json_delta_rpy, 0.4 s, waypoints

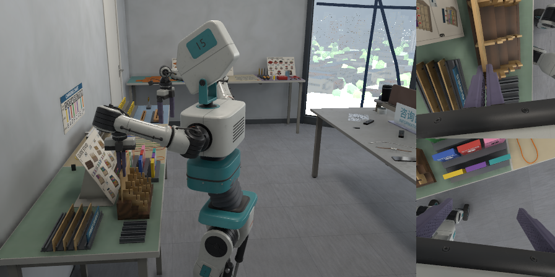R 450 -370 323, 0 0 -100, 0 -100 0, 128. L 431 128 193, 0 0 -100, -91 -42 0, 4. Base. Camera -471 1466 864, 33 -89 -31, -94 -34 0

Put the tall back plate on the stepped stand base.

{"right": {"position": {"x": 0.0, "y": 0.1, "z": 0.0}}, "left": {"position": {"x": 0.0, "y": 0.1, "z": 0.0}, "rotation": {"roll": -0.1, "pitch": 0.0, "yaw": 0.0}, "grip": 0.16}}
